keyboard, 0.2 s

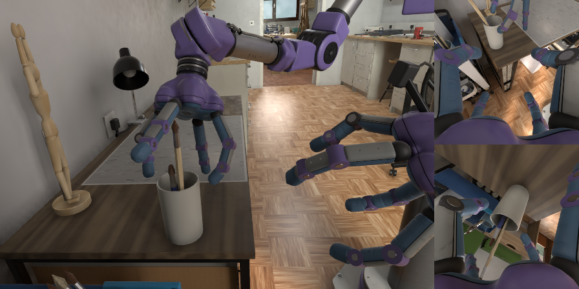R -82 238 441, -15 84 -51, 96 0 -28, 107, tips 0 -63 179, 144 0 159, 0 64 179, -143 0 160. L 151 228 336, -70 56 45, 5 -59 81, 139, tips 0 79 179, 80 0 179, 0 -79 179, -79 0 179. Camera 361, -2 39 92, 100 6 0

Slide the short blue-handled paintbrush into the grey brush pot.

R> d4 r23 w22 k2 j1
